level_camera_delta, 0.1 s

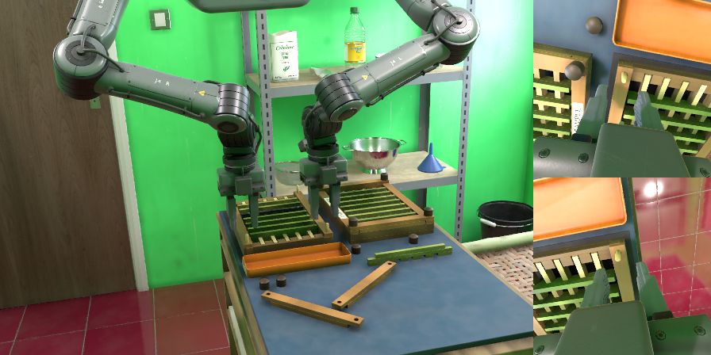R -77 505 1174, 0 100 0, -98 0 -20, 35. L 101 504 1211, 0 100 0, -98 0 -20, 35. Base. Camera 594, -2 33 95, 100 5 0

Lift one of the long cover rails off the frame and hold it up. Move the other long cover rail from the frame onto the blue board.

R500502500500500500500 L500503500500500500500 B500500500
